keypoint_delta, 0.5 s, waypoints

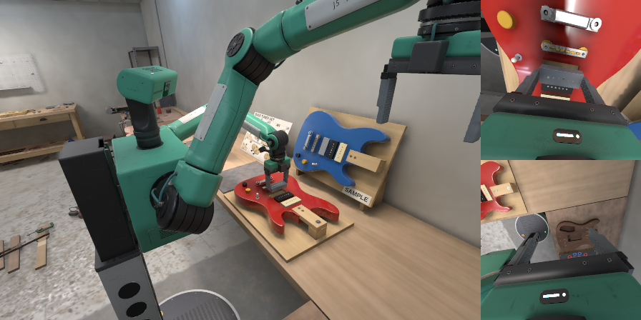R 271 113 345, 0 100 0, 49 0 -87, 110. L 132 540 907, 0 100 0, 87 0 49, 85. Base. Camera 655, -3 41 91, 100 6 0

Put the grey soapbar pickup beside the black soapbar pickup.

R500500500500501501501500501 L500524499491499497509501507 B500500500
